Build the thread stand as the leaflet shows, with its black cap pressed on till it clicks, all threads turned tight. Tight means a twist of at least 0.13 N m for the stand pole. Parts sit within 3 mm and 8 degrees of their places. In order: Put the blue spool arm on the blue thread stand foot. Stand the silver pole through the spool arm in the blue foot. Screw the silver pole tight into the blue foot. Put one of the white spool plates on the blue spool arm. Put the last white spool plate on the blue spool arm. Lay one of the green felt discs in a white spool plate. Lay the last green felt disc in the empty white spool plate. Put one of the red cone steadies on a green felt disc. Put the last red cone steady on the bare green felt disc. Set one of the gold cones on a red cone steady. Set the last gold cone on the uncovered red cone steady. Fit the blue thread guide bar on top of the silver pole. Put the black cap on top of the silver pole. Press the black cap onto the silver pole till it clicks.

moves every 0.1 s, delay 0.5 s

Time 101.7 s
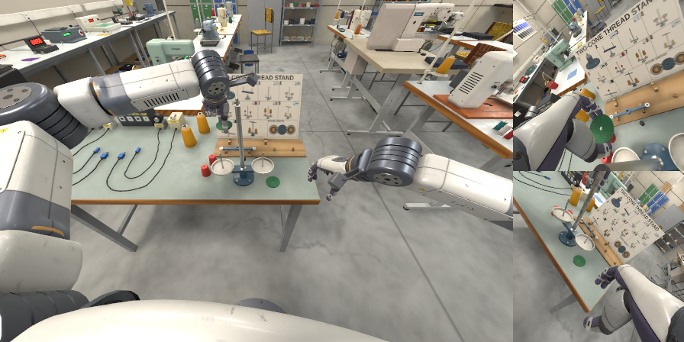C548 R549603329500600500462500593064t515507625i524586626m506586625r490540566l479540559e631563265 L472586379500600500524500403051t515486624i524420626m506420625r490457556l478458551e402542318

L498505496
L499502498
hold
hold
hold
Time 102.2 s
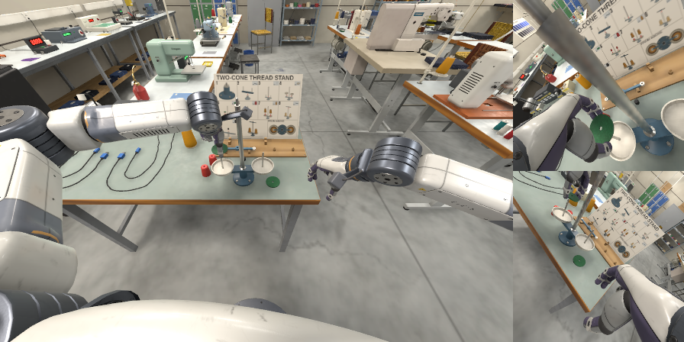C548 R549603329500600500462500593064t515507625i524586626m506586625r490540566l479540559e631563265 L468599368500600500525500403051t515486624i524420626m506420625r490457556l478458551e395547315

L502500501499500501500
L503501501498500502500
hold
L500502500
L500504500
L500505500
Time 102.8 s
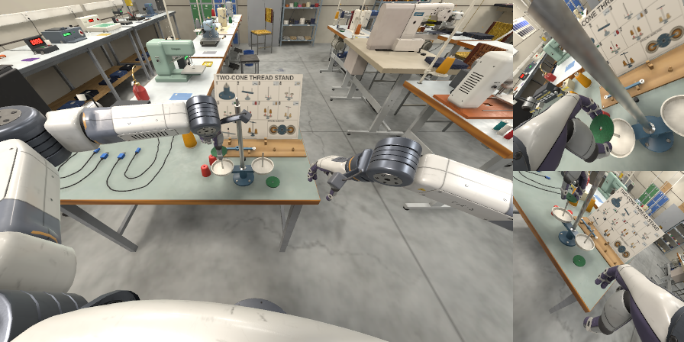C548 R549603329500600500462500593064t515507625i524586626m506586625r490540566l479540559e631563265 L468599367500600500525500403051t515486624i524420626m506420625r490457556l478458551e396547315

L500504500
hold
hold
hold
hold
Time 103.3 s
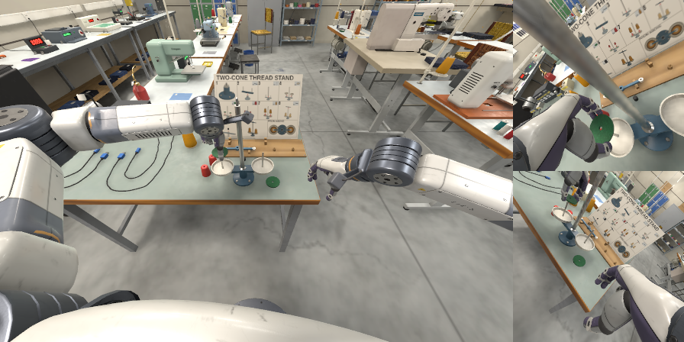C548 R549603329500600500462500593064t515507625i524586626m506586625r490540566l479540559e631563265 L469601367498600498525499403051t515486624i524420626m506420625r490457556l478458551e397547316

L500499500
L500497500
L500496500
L500495500
hold
L500498500
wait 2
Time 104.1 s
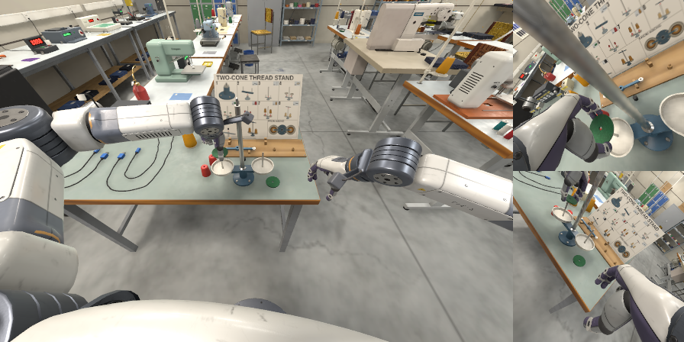C548 R549603328500600500462500593064t515507625i524586626m506586625r490540566l479540559e631563265 L468600367498600498525499403051t515486624i524420626m506420625r490457556l478458551e396547316

hold
L500501500
L500503500
L500505500
L500506500
L500505500
hold
